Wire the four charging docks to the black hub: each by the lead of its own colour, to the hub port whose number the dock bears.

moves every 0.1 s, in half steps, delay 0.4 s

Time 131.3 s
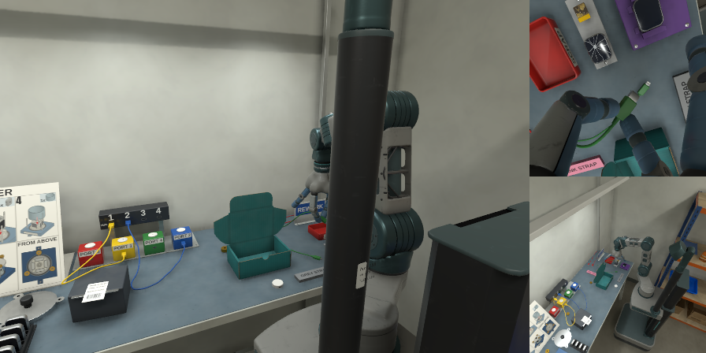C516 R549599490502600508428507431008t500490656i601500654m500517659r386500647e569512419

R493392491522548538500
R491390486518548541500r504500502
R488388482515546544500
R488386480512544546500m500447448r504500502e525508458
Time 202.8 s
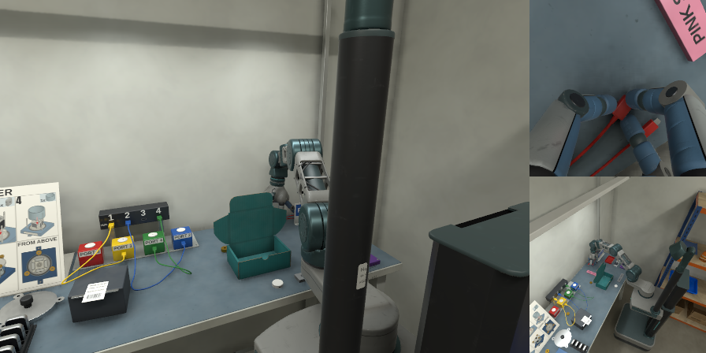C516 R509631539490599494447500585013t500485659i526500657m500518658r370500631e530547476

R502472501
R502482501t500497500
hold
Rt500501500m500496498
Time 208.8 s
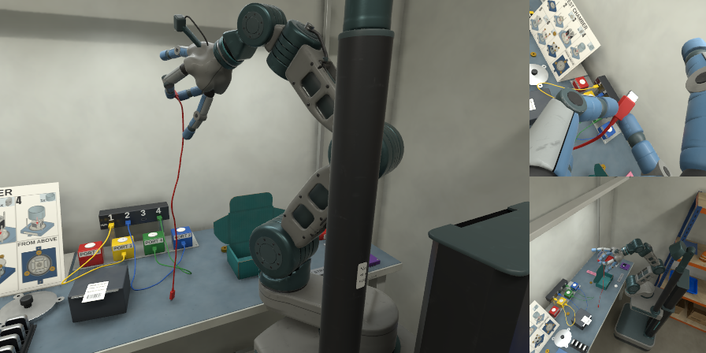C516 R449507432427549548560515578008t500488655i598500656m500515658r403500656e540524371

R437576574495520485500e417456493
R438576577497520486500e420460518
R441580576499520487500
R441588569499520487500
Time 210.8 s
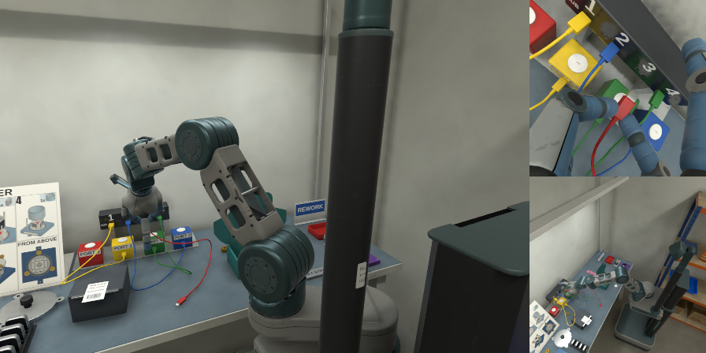C516 R404603480476581554592500540008t500488655i598500656m500515658r403500656e471527403

hold
hold
hold
hold
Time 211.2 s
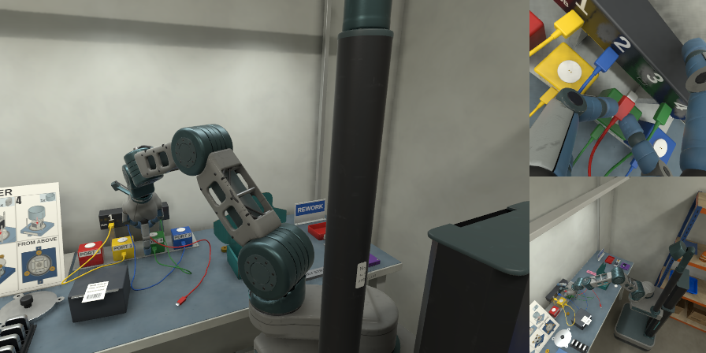C516 R402607484476581554592500540008t500488655i598500656m500515658r403500656e469530406

hold
Rt500530479i505500497
Ri516500490
hold
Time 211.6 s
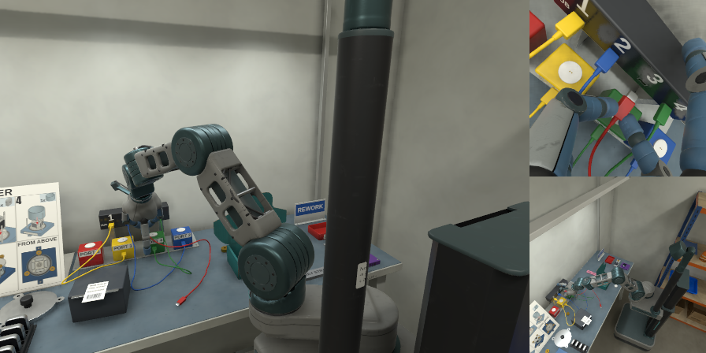C516 R402607484476581554592501540008t500488655i598500656m500515658r403500656e469529406

hold
hold
hold
hold
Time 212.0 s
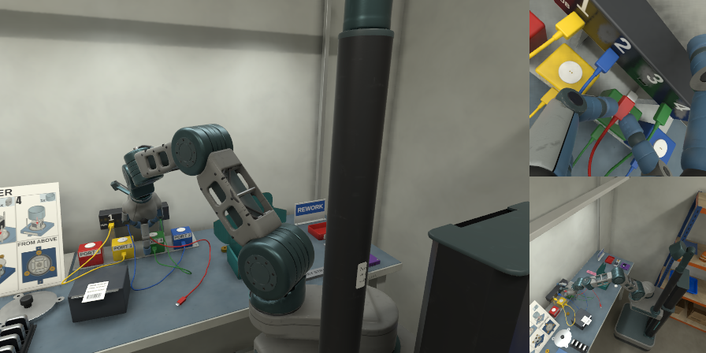C516 R402607484476581554592501540008t500487656i609500649m500515658r403500656e469529406

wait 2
R497504507501504498500
R494506515501506496500
R493508519502506494500
R493508517501506496500
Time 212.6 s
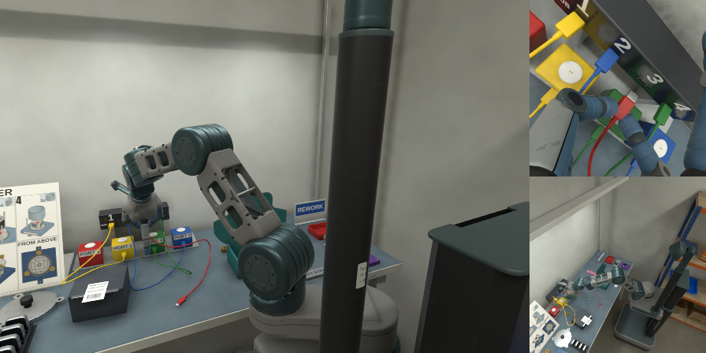C516 R402607484476581554592501540008t500487656i613500646m500515658r403500656e469529406

R494504515
R496502511
R497500507
R498498506
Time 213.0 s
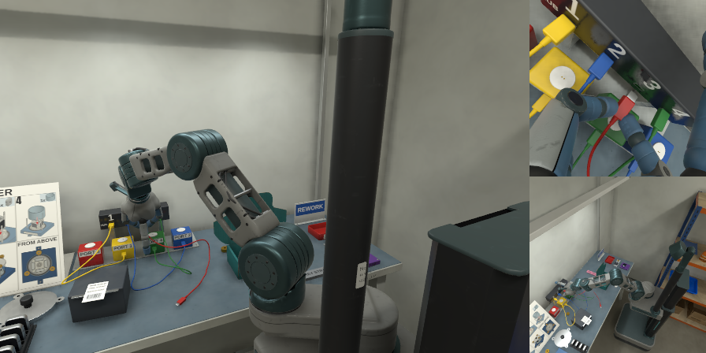C516 R400609487481581555593497536008t500487656i613500646m500515658r403500656e465533408

R498494506
R500492506
R499490504
R499490504
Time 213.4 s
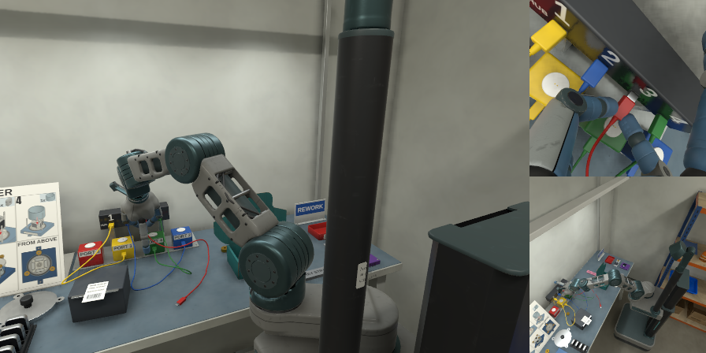C516 R400609489481581556593497536008t500487656i613500646m500515658r403500656e464535410

R499492504
R499494504502500501500
hold
hold
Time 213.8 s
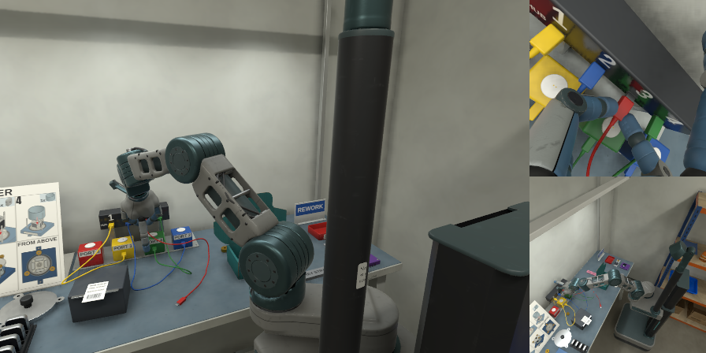C516 R400608489481581555593497536008t500487656i613500646m500515658r403500656e464535410

R498498506
R496500509
R496500511
R494498515502500501500
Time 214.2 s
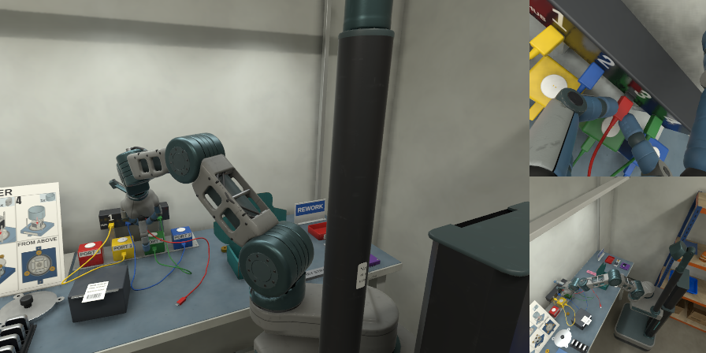C516 R400607489481581555593497536008t500487656i613500646m500515658r403500656e464535410

R493496517
R493498517
hold
hold
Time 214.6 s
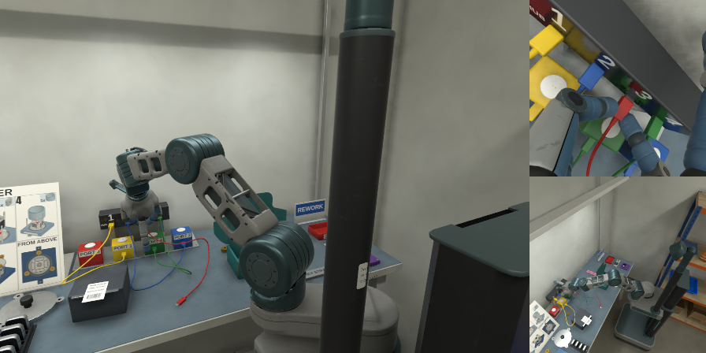C516 R399607490482581555593497535008t500487656i613500646m500515658r403500656e464536411

hold
R496496511
R496496509
R496496509
R498494510
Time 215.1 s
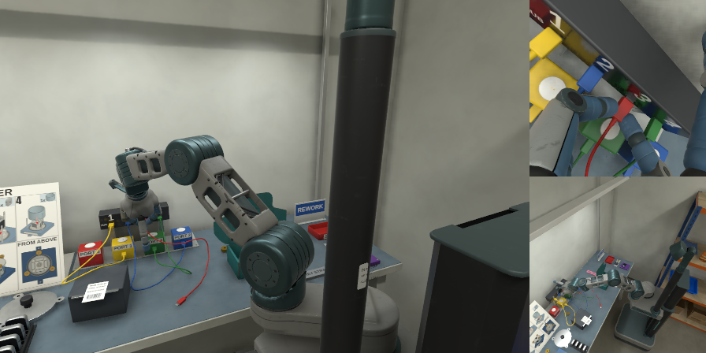C516 R399608490482581555593496535008t500487656i613500646m500515658r403500656e463536411

R498494512499500508500e508498501
R498494512497500514500
R498496512498500512500
R498500512
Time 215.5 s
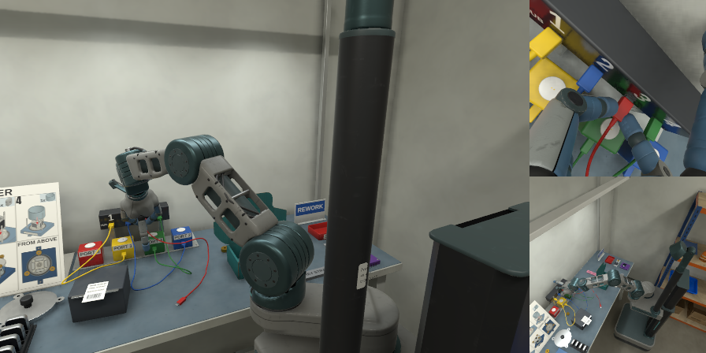C516 R399607490482581555593496535008t500487656i613500646m500515658r403500656e464536411

R496502509503500497500
R495504509509500488500
R494504510510500485500
R494502510510500485500
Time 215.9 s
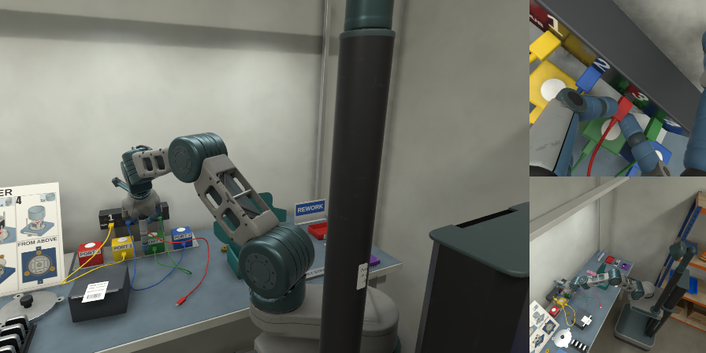C516 R399607490478582553594502535008t500487656i613500646m500514657r403500656e466535411

R496498509506500490500
R496496509
R498494510499500508500
R500494511496500516500
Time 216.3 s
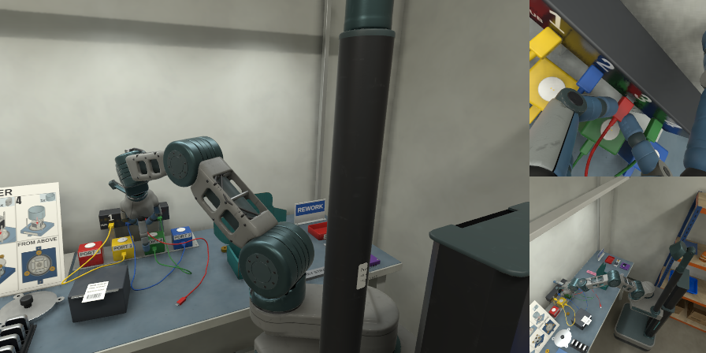C516 R399608490485581557593493535008t500487656i613500646m500515657r403500656e461539410

R500492511493500519500
R500494511493500517500
R499498508497500514500
R499500508
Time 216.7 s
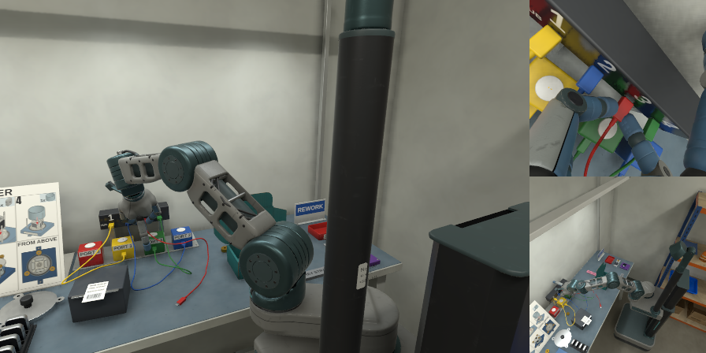C516 R399607490486581557593491535008t500487656i613500646m500515657r403500656e461538410

R497502507503500497500
R495504507507500488500
R495504507509500482500
R495502507508500484500
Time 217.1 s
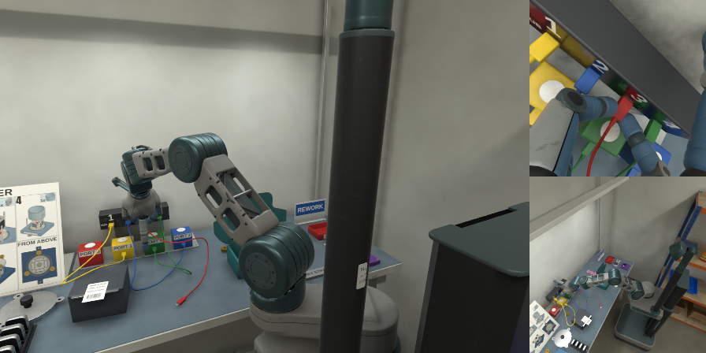C516 R399607491477581554594503535008t500487656i613500646m500514657r403500656e466535411

R497498507503500497500
R499496508498500510500
hold
R499498508498500506500
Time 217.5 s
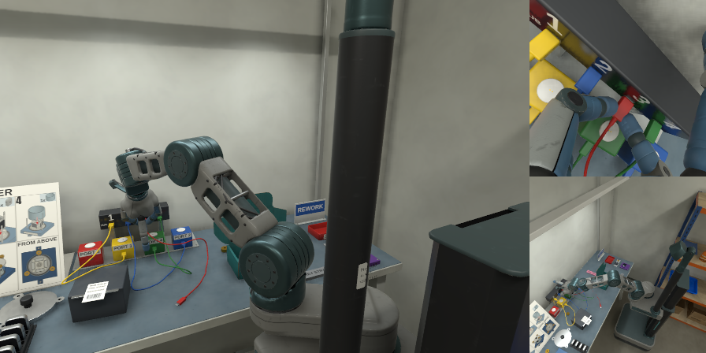C516 R399608491485581557593493535008t500487656i613500646m500514657r403500656e461539410

hold
hold
R499498508502500501500
hold
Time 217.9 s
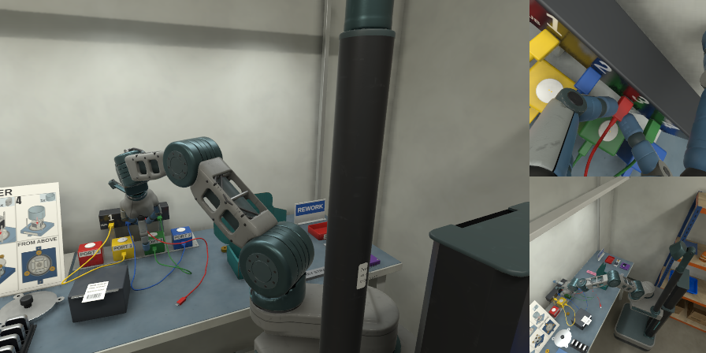C516 R399607491482581556594496535008t500487656i613500646m500514657r403500656e463537411

R500498506
R501498503
R503498499
R503498497
R504498495
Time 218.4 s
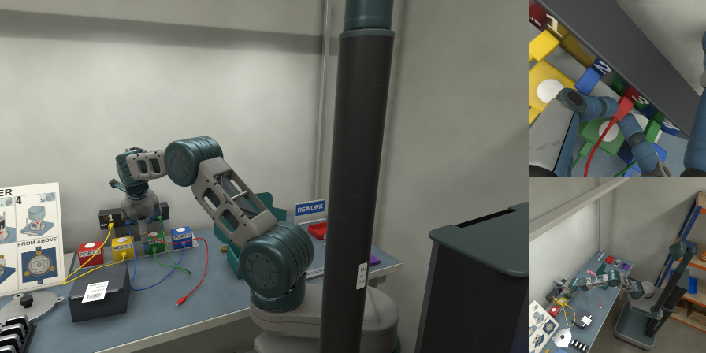C516 R399607491482581556594497535008t500487656i613500646m500514657r403500656e463537411

hold
hold
R500498500
R499498504
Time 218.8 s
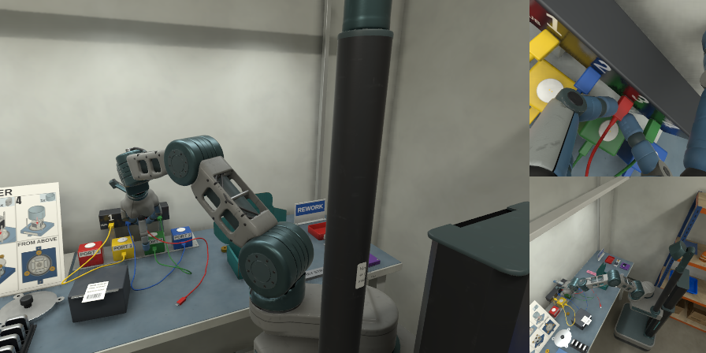C516 R399607491482581556594497535008t500487656i613500646m500514657r403500656e464536410

R496498509
R498498512
R498496512
R496494511
R498494512499500508500
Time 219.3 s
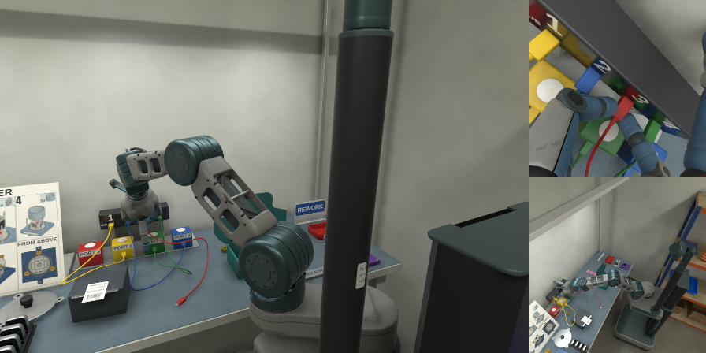C516 R399607491482581556593497535008t500487656i613500646m500514657r403500656e463536411

R498496512497500514500
R498498512498500512500
R496500511
R496502511503500497500
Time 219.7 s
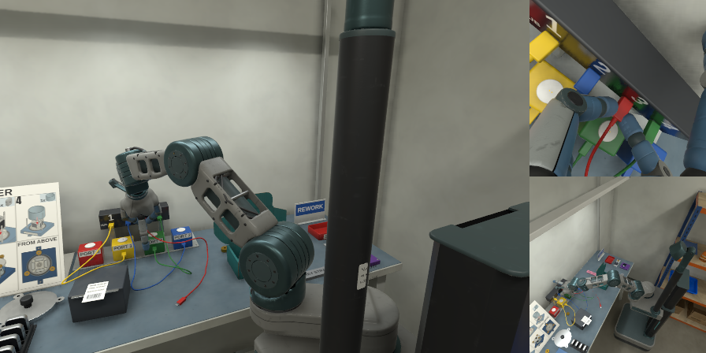C516 R399607491482581555594497535008t500487656i613500646m500514657r403500656e463537411

R494504510507500488500
R493506512510500485500
R493504512510500485500
R495500513503500497500
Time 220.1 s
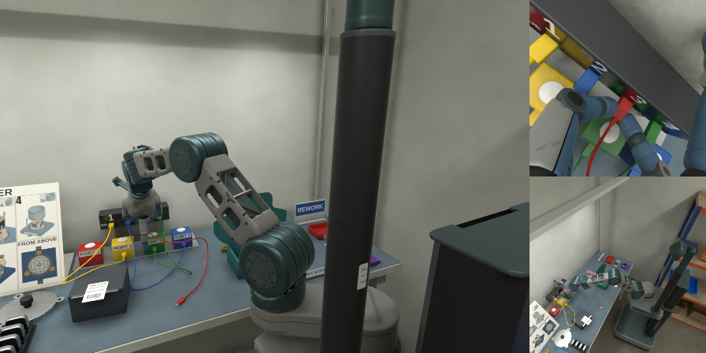C516 R399607491478582553594502535008t500487656i613500646m500514657r403500656e465535412

R497498514498500510500
R497498514498500512500
hold
hold
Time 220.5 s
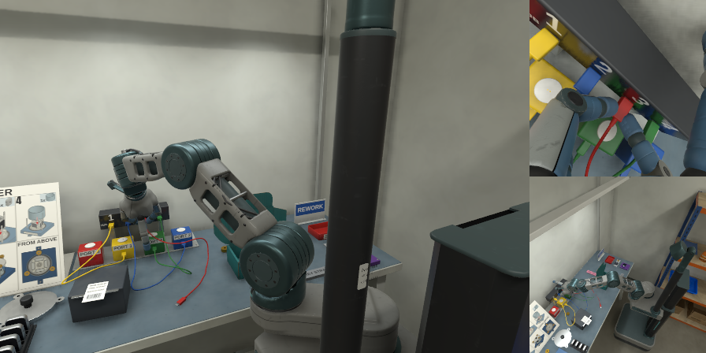C516 R399608491486581557593491535008t500488655i613500646m500515658r403500656e461539411

R497500507
R499500502
R501500498
R503500497
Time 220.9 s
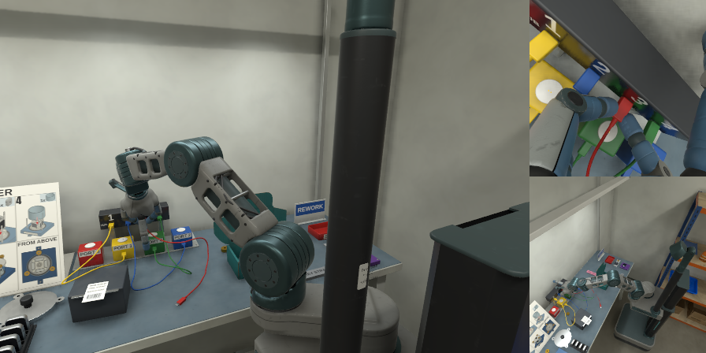C516 R399607491482581555593496535008t500487655i613500646m500515657r403500656e463537411

hold
hold
R501498496t500524485m500459467
Rt500508496m500484492
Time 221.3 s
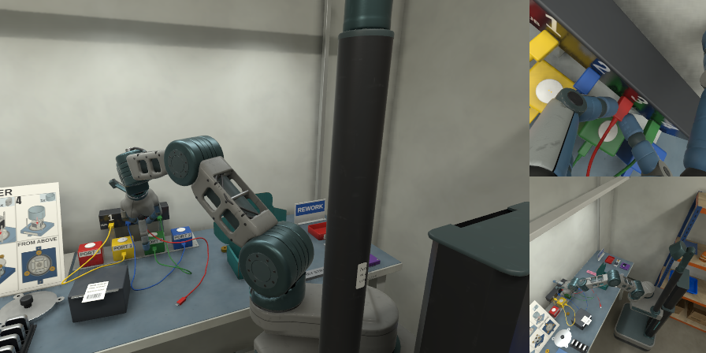C516 R399607491482581556593497535008t500487656i613500646m500515657r403500656e463536411

Rt500499500m500501500
Rt500497500m500503500
R503500499t500495499m500505499
Rt500492500i505500497m500507499r487500493
Rt500493501i508500494m500506499r485500491
Rt500496502i508500494m500503500r485500491
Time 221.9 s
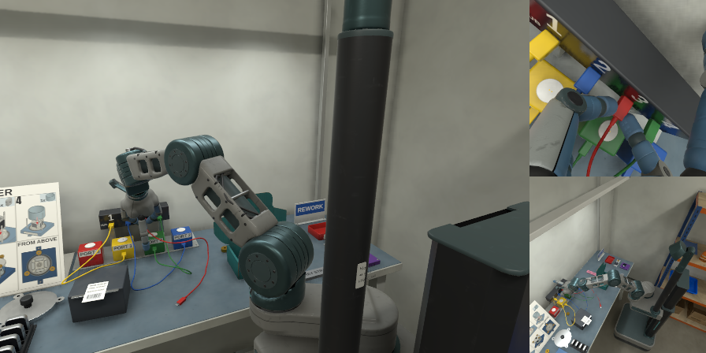C516 R399607491482581556594497535011t500486656i613500646m500516658r403500656e464536410

Rt500499501i506500495r486500490
Ri504500497r489500492
R501498498i503500498r491500493
R504486491r493500495
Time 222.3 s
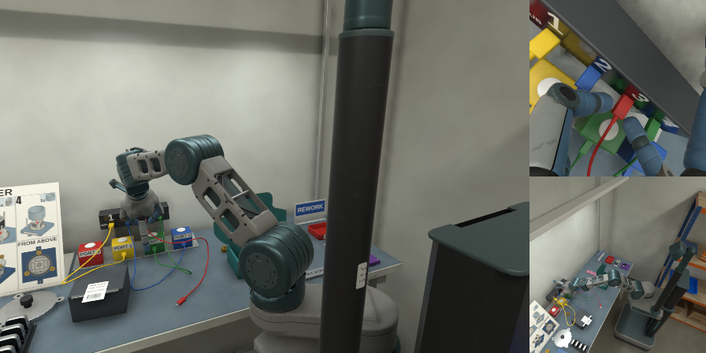C516 R399607490482581556593497535026t500478657i618500643m500523657r392500650e464536410

R507474481
R511466472
R511466466r499500499
R511476466
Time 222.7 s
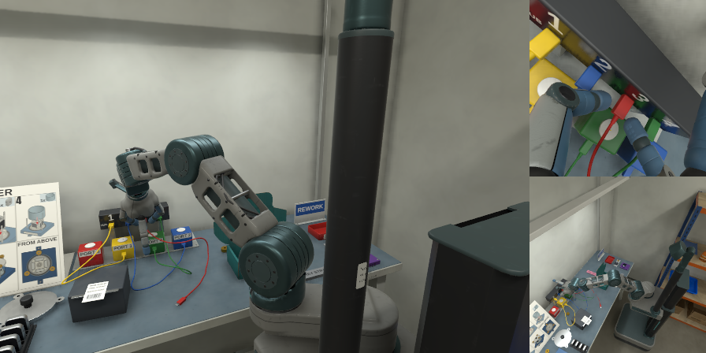C516 R399607490482581556594497535027t500477657i624500638m500523658r380500641e464535409

R512486470
R508494484
hold
hold
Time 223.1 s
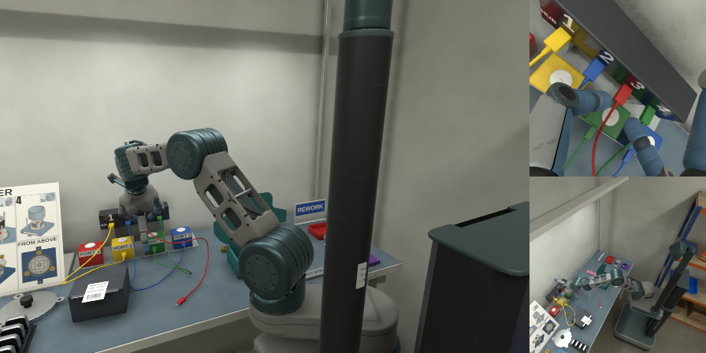C516 R401600484481581556593497535027t500477657i624500638m500523658r376500638e468530404

hold
Rt500501500i498500501m500499500r497500497
R500500500i488500510
Ri485500512
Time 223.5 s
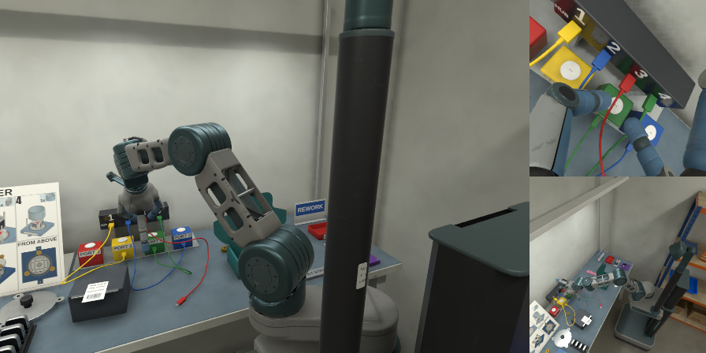C516 R403599481482581556594497535027t500477657i624500638m500523658r376500638e469528402

Ri479500514
Ri479500513
Ri478500512
Ri477500510
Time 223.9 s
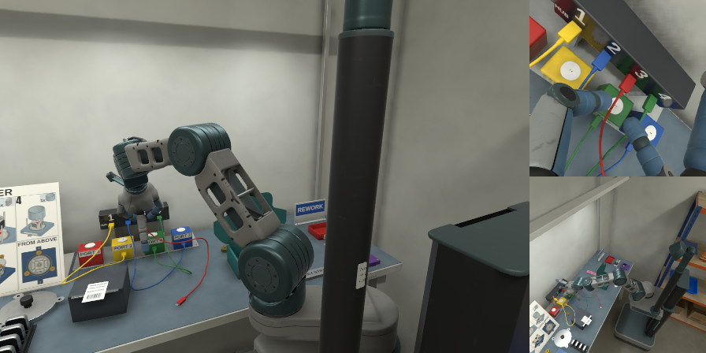C516 R403599481482581556594497535025t500478657i616500645m500522658r374500636e468529402

Ri476500508
Ri476500507
Ri476500505
Ri475500503
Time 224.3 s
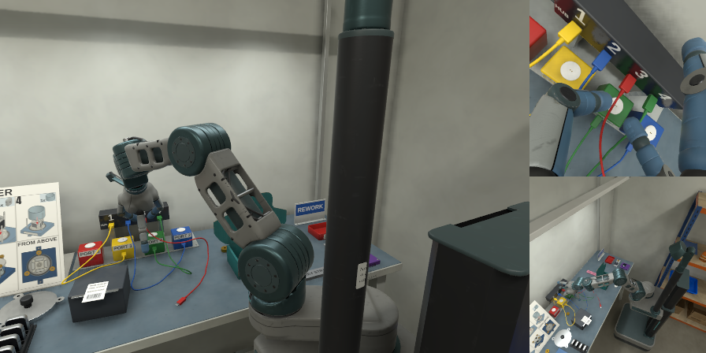C516 R403599481482581556594497535025t500478657i592500660m500522657r373500636e468529402

Ri477500502
R501498498500498500500i482500500
R505488491497490497500i486500499
R512476481495478492500i491500498
